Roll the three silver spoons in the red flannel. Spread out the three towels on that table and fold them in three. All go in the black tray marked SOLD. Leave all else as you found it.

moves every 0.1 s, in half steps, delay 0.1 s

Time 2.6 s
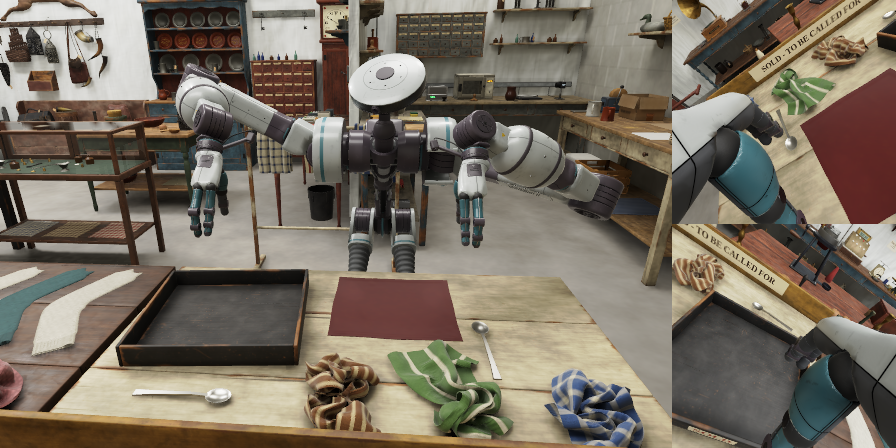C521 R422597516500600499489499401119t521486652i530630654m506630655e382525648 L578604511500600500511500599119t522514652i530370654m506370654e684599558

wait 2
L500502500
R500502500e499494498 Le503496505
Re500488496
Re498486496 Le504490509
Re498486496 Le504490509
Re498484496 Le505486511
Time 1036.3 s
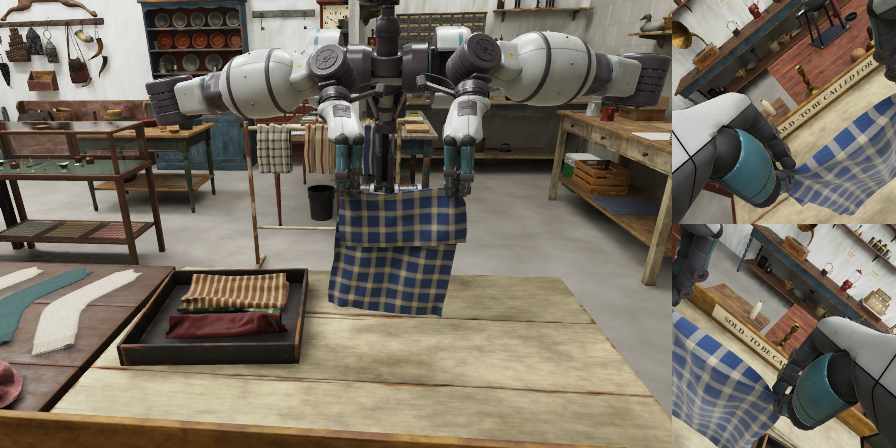C521 R505561462499599490506490401000t522550652i530568654m506566652e399527540 L556561458500600500521500598000t522451651i530432654m506434652e671518521

hold
hold
hold
hold
hold
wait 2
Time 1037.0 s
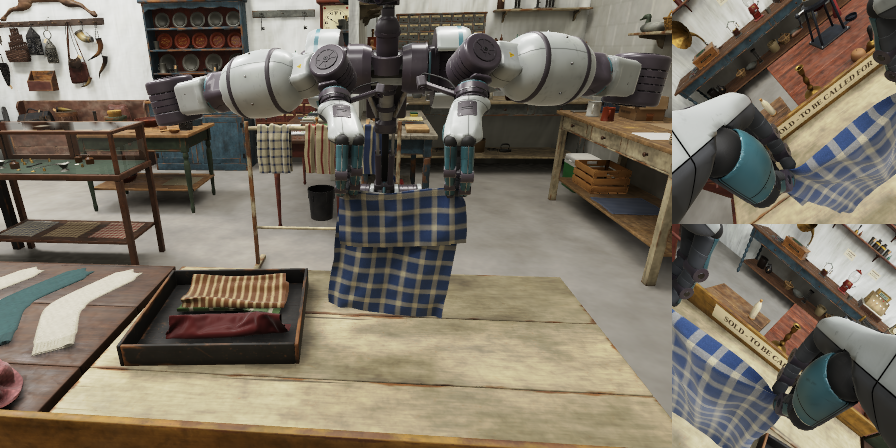C521 R505561462499599490506490401000t522550652i530568654m506566652e399527540 L556561458500600500521500598000t522451651i530432654m506434652e671518521

hold
hold
R475500503 L474500506
R447498510500498500500 L446498513500498500500
R423496515 L425496519e447494455
R410496517 L412494520e435490449
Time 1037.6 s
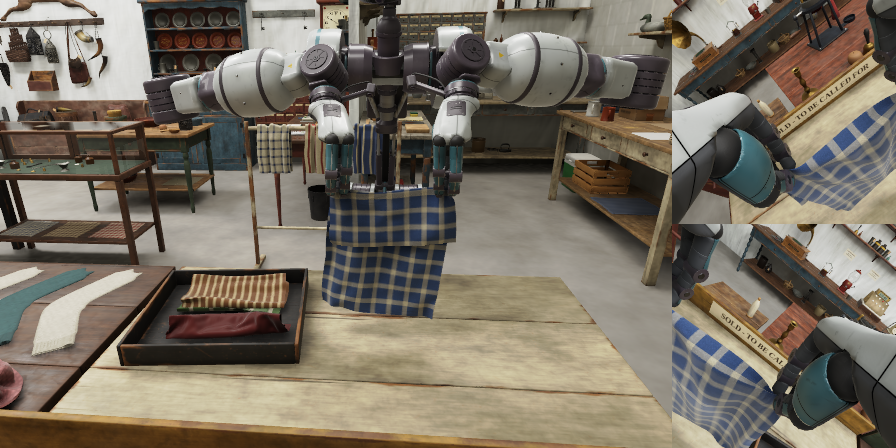C521 R498561464499599490507490401000t522550652i530568654m506566652e395527544 L549561460500600500520500598000t522451651i530432654m506434652e667518517

R405496519500498500500 L407494523e425494445
R403496520 L403496525500498500500e415498444
R399494520500498500500 L399494525e407496445
R395494522 L396494524500498500500e402494450
R395494522 L394494525e399494453
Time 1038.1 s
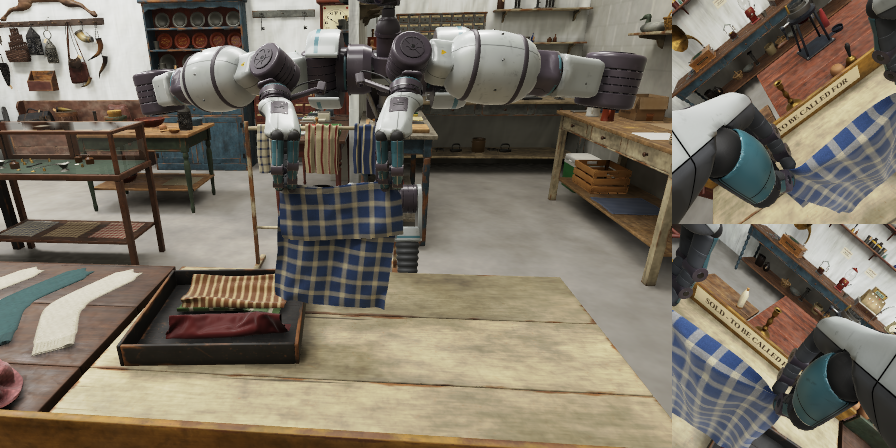C521 R472559469499599489509489401000t522550652i530568654m506566652e379524567 L523560466500600500519500598000t522451651i530432654m506434652e646517503

R397496521499498498500 L397496526500498500500e398496460
R403498520 L403498525e402498468
R407496519500498500500 L409498522498498501500e407496474
R412502520 L414502524e409498477
R413500518502498499500 L415502521e411498481
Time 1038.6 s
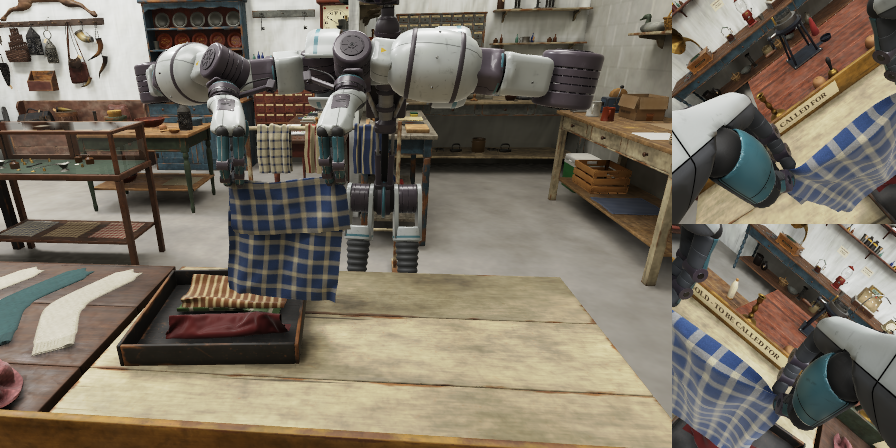C521 R445559475499599489510489401000t522550652i530568654m506566652e369520593 L496559473500600500517500599000t522451651i530432654m506434652e619515493

R409500520 L410500521500498500500e406496486
R407502519502498499500 L407502523e402498490
R407502519 L409500524498498501500e405498493
R414504520501498502500 L414502524498498501500e411500496
R425502519501498502500 L426502521e420500501
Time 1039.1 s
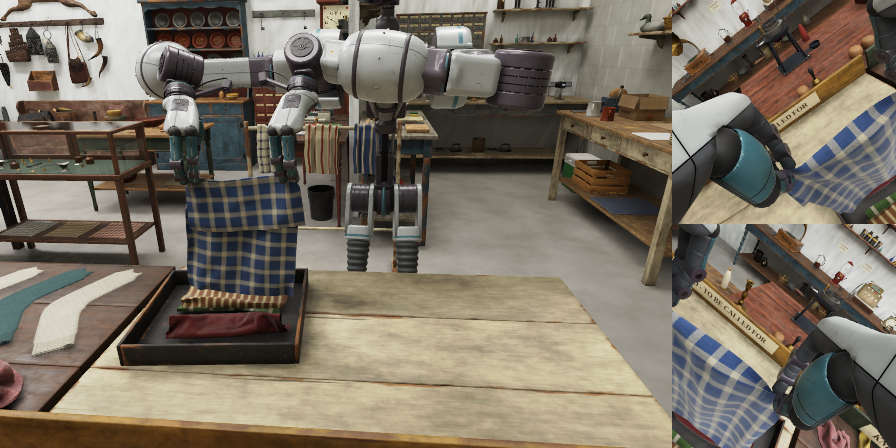C521 R420559481500600490512490401000t522550652i530568654m506566652e366516613 L472560480500600500515500599000t522450651i530432654m506434652e593515490

R435500514 L437500517e433496504
R454504511 L455504513
R471506510 L471506510
R487506506 L489506505500498500500
R497510504 L498510505
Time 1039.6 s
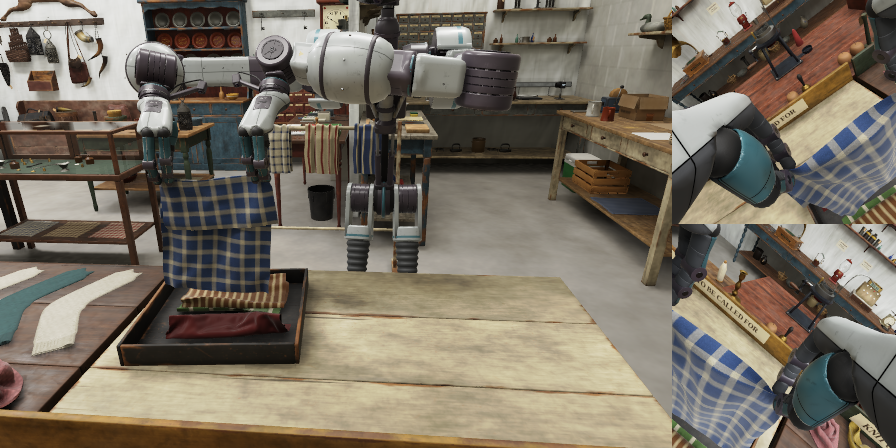C521 R407560484500600490513491401000t522550652i530568654m506566652e366514623 L458560484501600500515500599000t522450651i530432654m506434652e577515490

R502516504 L500516504501500502500
R502520504 L500520504
R500522504 L501522502
R499520503 L501520502
R501518502502498499500 L501518502
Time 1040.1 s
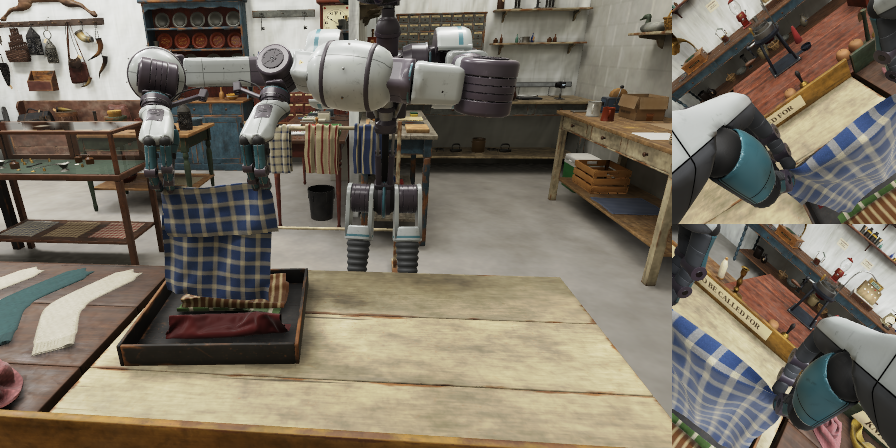C521 R407565485499600491513491401000t522550652i530568654m506566652e366514624 L459565485500600500514500599000t522450651i530432654m506434652e577518490

R501514502 L499514503
R500508500500500500500 L500508500
L500504500
hold
hold
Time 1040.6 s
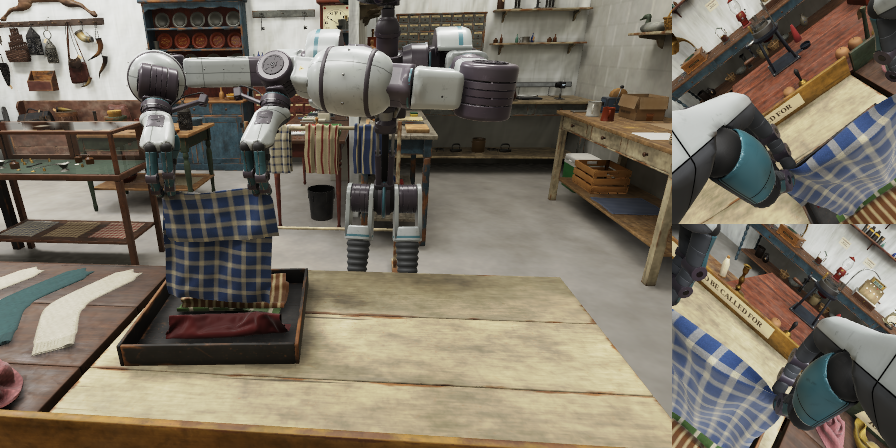C521 R407567485500600491513491401000t522550652i530568654m506566652e366514624 L458568485500600500514500599000t522450651i530432654m506434652e577520491

hold
hold
hold
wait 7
R502504499 L503498501
R503506496
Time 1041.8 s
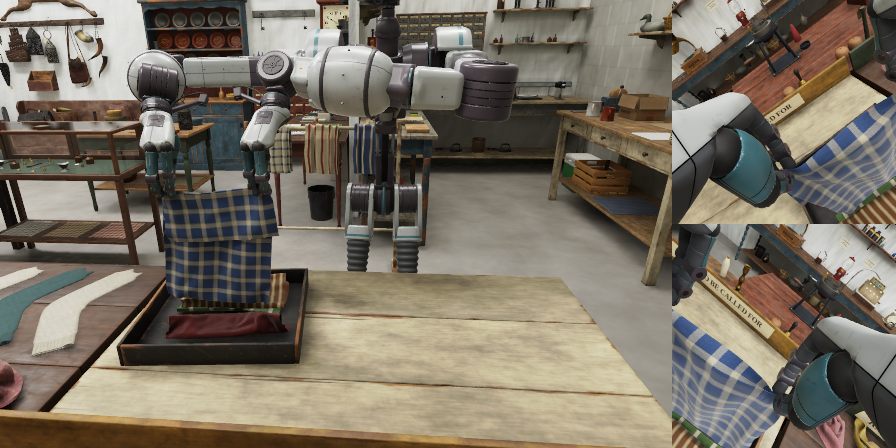C521 R407567485500600491513491401000t522550652i530568654m506566652e366514624 L459568485500600500514500599000t522450651i530432654m506434652e577520491

R503506496 L502498499
R501506497 L502498499
R502508499
R502510499
R502510499 L503500501
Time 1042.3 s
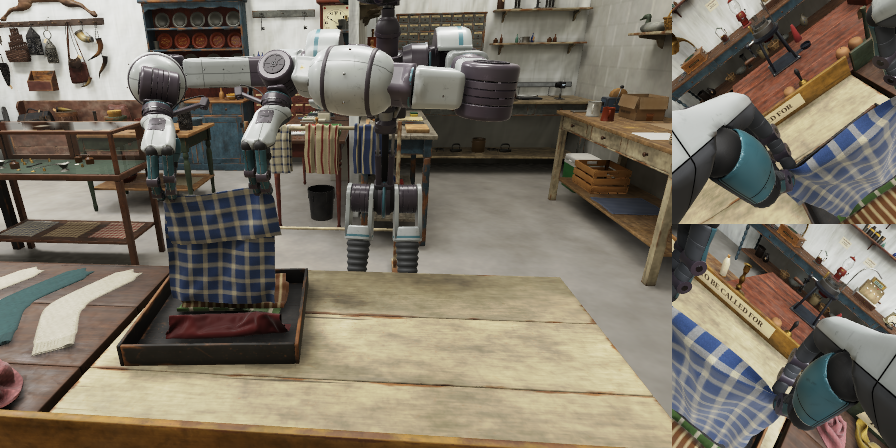C521 R408569485500600491513491401000t522550652i530568654m506566652e366515623 L459567485500600500514500599000t522450651i530432654m506434652e577520490

R500510500 L503502501
R501512502 L501506502e500496500
R500514504 L500512504
R499514507 L499514507
R500514509 L499518507
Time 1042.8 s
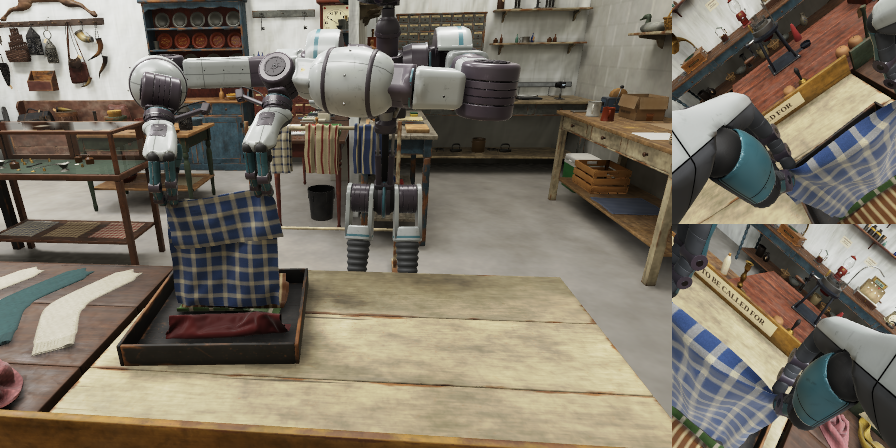C521 R408573485500600491513491401000t522550652i530568654m506566652e366515623 L459569486500600500514500599000t522450651i530432654m506434652e577519490

R500512509 L500516509
R501514511 L499516512
R500514513 L500514513
R499514516502500499500 L499514516
R500514518 L501514520
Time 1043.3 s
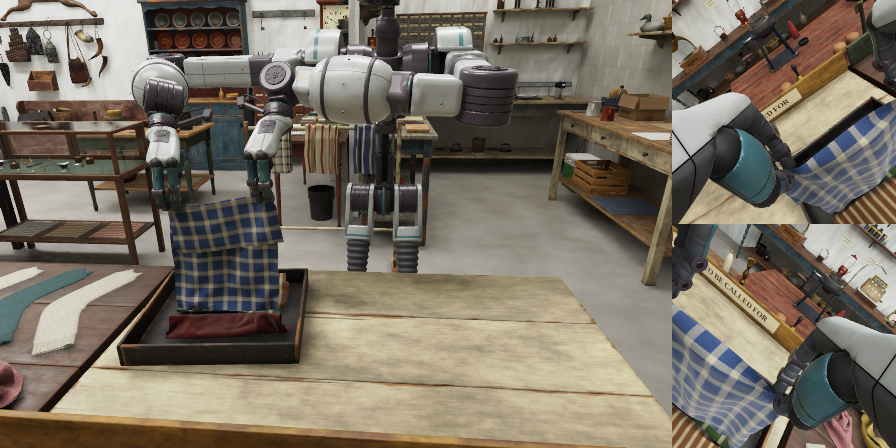C521 R408577488500600491513491401000t522550652i530568654m506566652e366514626 L459573489500600500514500599000t522450651i530432654m506434652e577522491

R501516520503500501500 L501516520
R500516522 L499518521
R500518522 L500518522e492504502
R500520522502500499500 L501520524
R499520525 L499520525
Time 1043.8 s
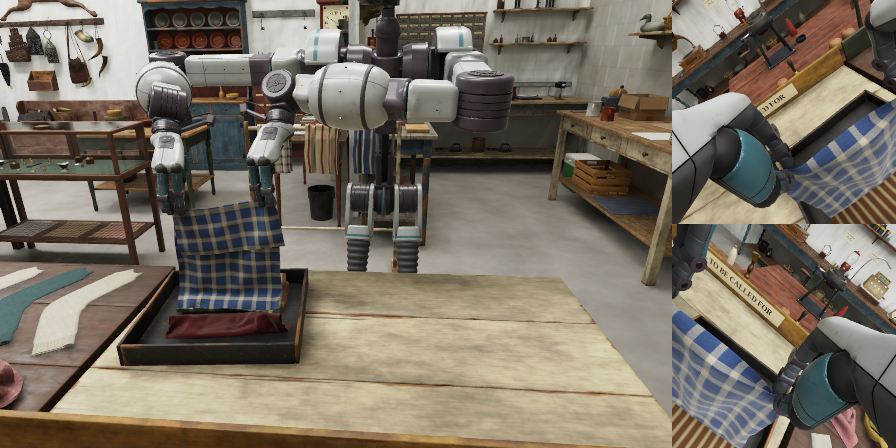C521 R408581494500600493513493401000t522550652i530568654m506566652e366513630 L459578494500600500514500599000t522450651i530432654m506434652e576525491

R500522527 L500524527
R501522529 L501522529
R501524529502500499500 L501524529502500499500
R500526531 L500526531
R499526530 L500526531
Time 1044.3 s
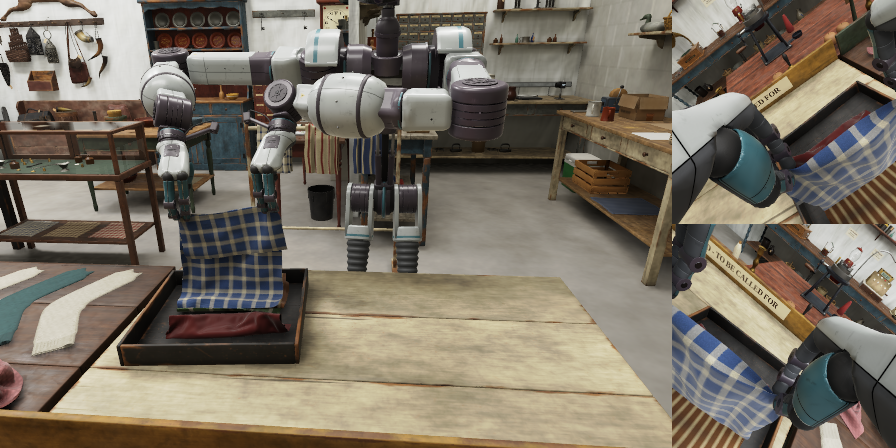C521 R408587502500600494513494401000t522550652i530568654m506566652e367511636 L460584502500600501514499599000t522450651i530432654m506434652e574529492

R499524530 L500524531e488510503
R500526531503500501500 L499526530502500499500
R501526530e502500519 L499526530
R500524527 L501526529
R499522525 L500524527502500499500
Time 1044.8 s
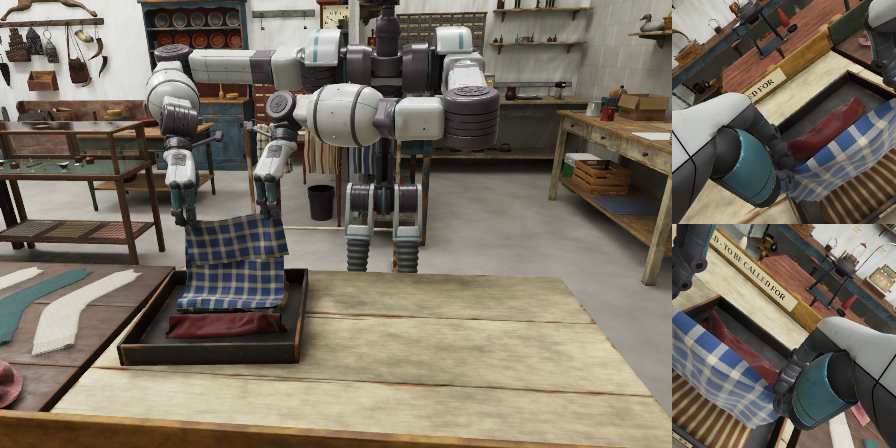C521 R408594510500600495513495401000t522550652i530568654m506566652e368509641 L459591510500600501514499599000t522450651i530432654m506434652e571534493

R500526527 L501524524
R501522524502500499500 L500520522503500501500
R501520520 L499520521
R500518518 L499520516
R501518515503500501500 L500518513
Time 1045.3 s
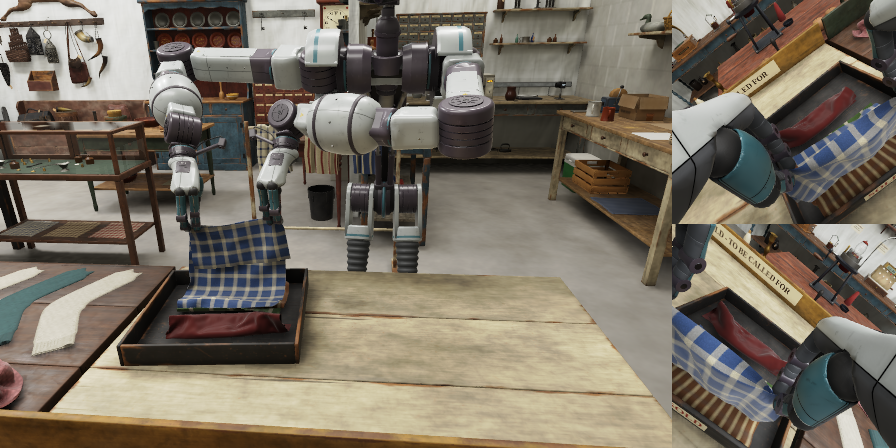C521 R408600515500600496513496401000t522550652i530568654m506566652e368508645 L460597516500600503514497599000t522450651i530432654m506434652e569539494

R499516512 L501516511502500499500
R500514509503500501500 L500514509
R500512509504500500500 L501512506503500501500e500502500
R502512508 L500512504
R500510504502500499500 L499510503
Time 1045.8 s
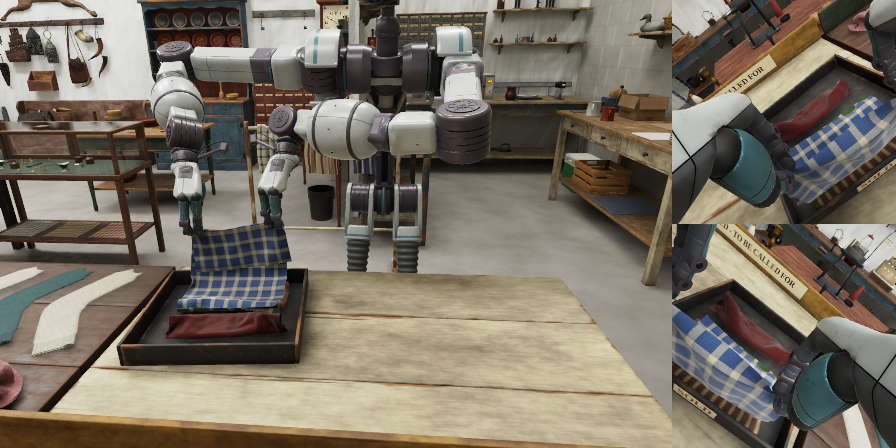C521 R408605519500600499513499401000t522550652i530568654m506566652e369507646 L460601519500600504514496599000t522450651i530432654m506434652e568541495

R500508504502500499500 L500508504502500499500
L501504502
hold
hold
L500500500
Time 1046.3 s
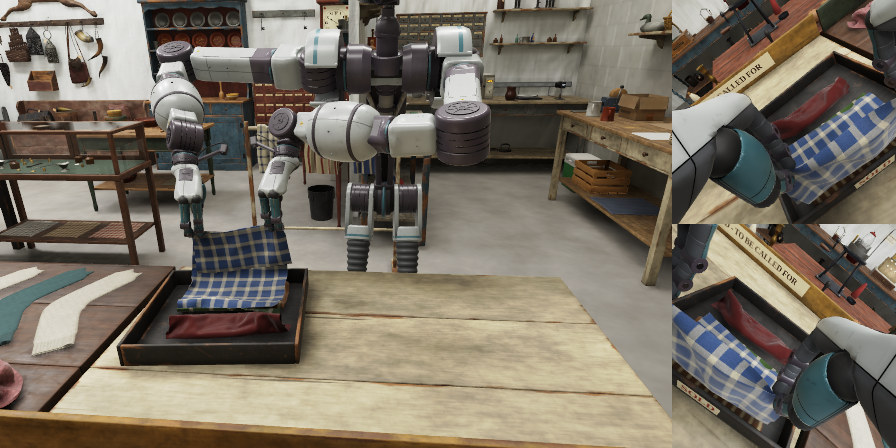C521 R408606520500600499513499401000t522550652i530568654m506566652e369507645 L460603520500600505514495599000t522451651i530432654m506434652e568542495

hold
hold
R498504501503500501500 L498504501
R497510504 L499510503
R498514505503500501500 L498516505
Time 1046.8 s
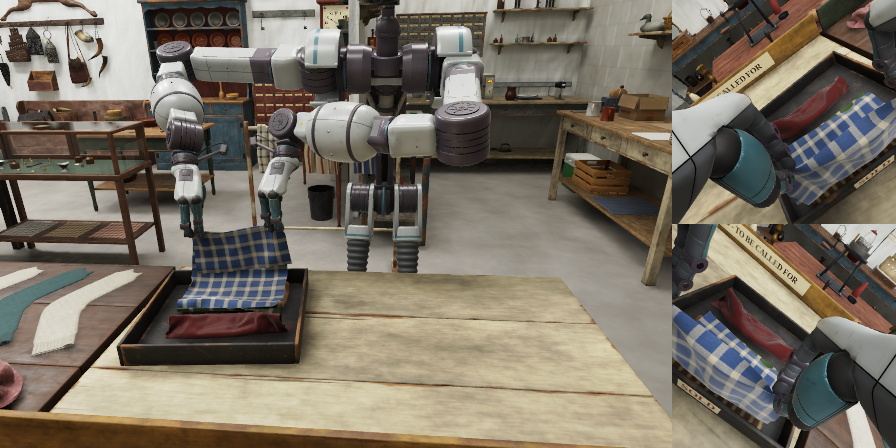C521 R408606520500600500513500401000t522550652i530568654m506566652e368508645 L459603520500600505514495599000t522451651i530432654m506434652e568542495

R497516508 L498518505503500501500
R497518508504500498500 L498520505
R498518505504500498500 L497520504
R500518500503500501500 L498520501
R499518498503500501500 L500520500502500499500
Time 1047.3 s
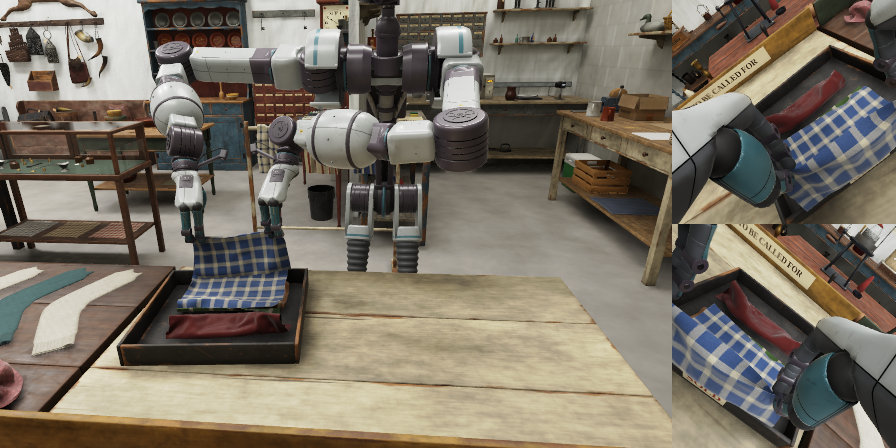C521 R407611522500600503513503401000t522550652i530568654m506566652e368508644 L459608521500600506514494599000t522451651i530432654m506434652e568546496

R499520498 L501520497
R501520497 L500520496503500501500e504504500
R501518497 L499520494
R500514496503500501500 L501518493
R499514494 L501516493502500499500
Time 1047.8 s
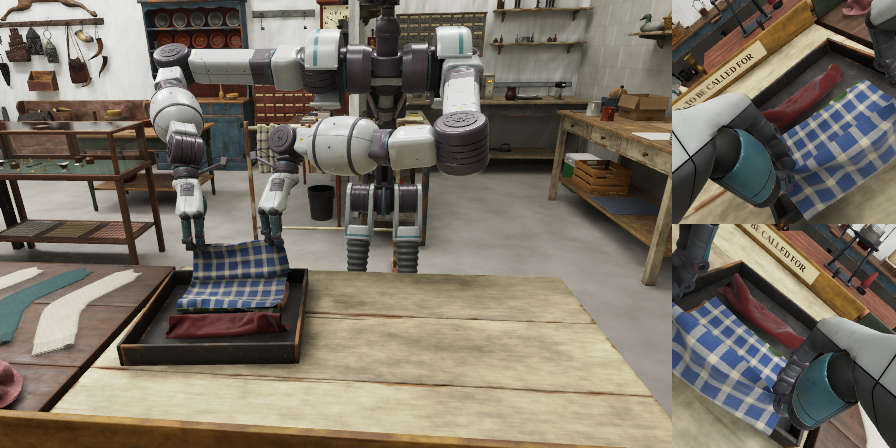C521 R407616521500600504513504401000t522550652i530568654m506566652e368510641 L459614520500600508514492599000t522451651i530432654m506434652e568548497

R500512491503500501500 L501514488503500501500
R500510487504500500500 L499510485503500501500
R500508482506500499500 L499510480504500500500
R501508479506500499500 L499510476504500500500
R500510478506500499500 L500510473507500501500
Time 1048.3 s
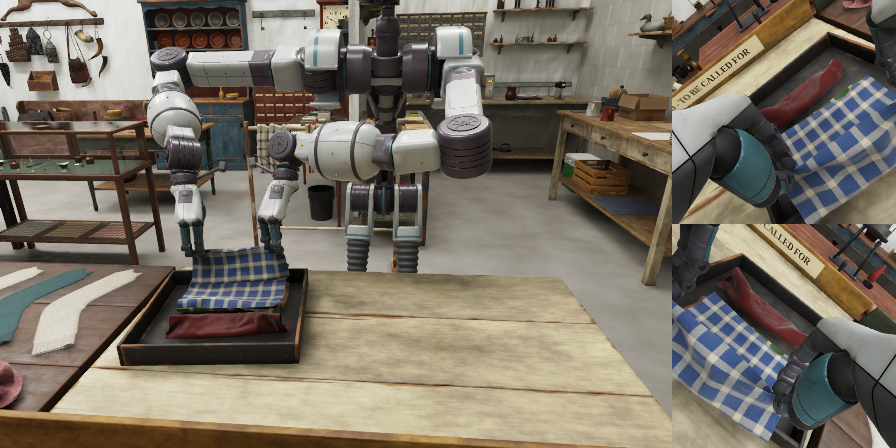C521 R407619518500600509513509401000t522550652i530568654m506566652e367512636 L459617516500599511514489598000t522451651i530432654m506434652e570550497

R499508476507500501500 L500508473507500501500
R500508473507500501500 L501508470507500501500e513496496
R500508473507500501500 L501508470505500502500
R501508475507500501500 L502508472504500500500
R499508476507500501500 L499508476507500501500
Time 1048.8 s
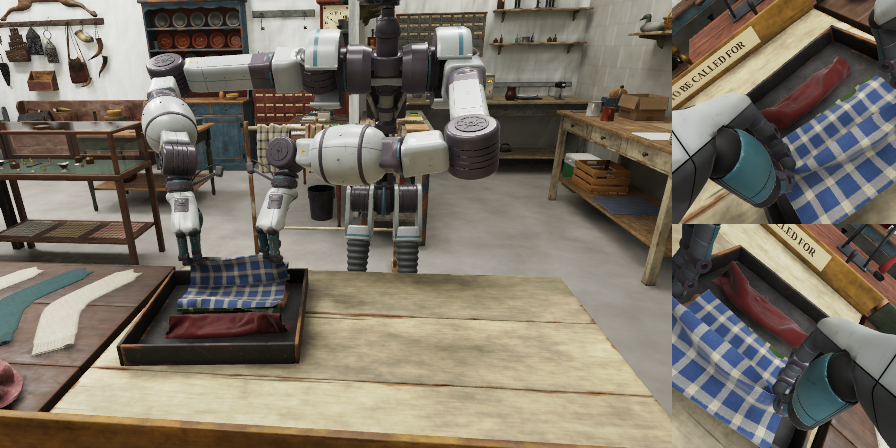C521 R407622511500599516513515402000t522550652i530568654m506566652e366517627 L459620509500599517514483598000t522451651i530432654m506434652e574550496

R500508478509500500500 L499510474507500501500
R498510479509500500500 L500512473509500500500
R501512475509500500500 L502514472509500500500
R500512473512500501500 L502514472509500500500
R501510475512500501500 L500514473509500500500
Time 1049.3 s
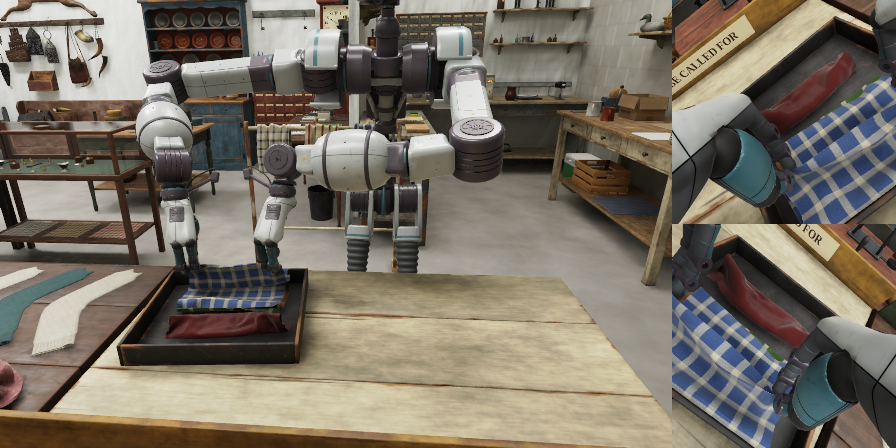C521 R407624505500597524513524404000t522550652i530568654m506566652e366522618 L459623502500597525514475596000t522450651i530432654m506434652e577552497

R499508476509500500500 L499510476509500500500e504500500
R498508479509500500500 L500510478509500500500e504498500
R500508482509500500500 L501508479507500501500
R502506486507500501500 L501510484507500501500
R502504490 L501506488
